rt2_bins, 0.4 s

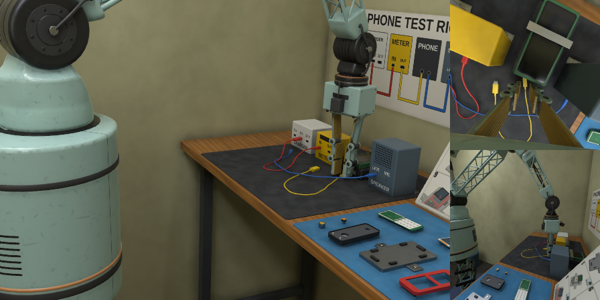R 664 -510 29, -1 1 -100, -53 -85 0, 26. Base. Camera -825 -620 523, 91 28 -30, 30 -95 3

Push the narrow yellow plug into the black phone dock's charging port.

0 128 128 123 128 128 128 217 128 128 128
